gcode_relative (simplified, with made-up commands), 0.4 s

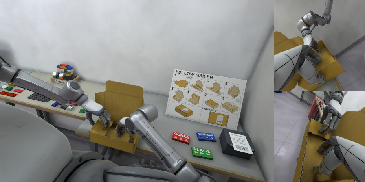R 557 -65 818, 1 0 -100, 42 91 0, 50, tips 13 18 134, 25 84 135, 6 84 135, -12 84 132. L 556 73 858, -1 -22 -97, 2 97 -22, 49, tips 13 -16 134, 25 -81 135, 6 -82 136, -11 -82 131. Base. Camera 4 -243 1437, 84 20 -50, 26 -96 6

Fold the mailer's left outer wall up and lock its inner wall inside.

T1 G91 G1 X0.0 Y-0.3 Z0.0 A0.0 B0.0 C0.0 S34.9
T1 M100 (index) -0.2 -1.1 0.7
T2 G91 G1 X0.6 Y4.7 Z-19.4 A7.7 B-0.1 C0.0 S35.5
T2 M100 (thumb) 0.1 -6.9 -0.5
T2 M100 (index) 0.1 2.9 0.1
T2 M100 (middle) 0.0 -0.5 0.0
T2 M100 (ring) 0.0 5.4 0.0
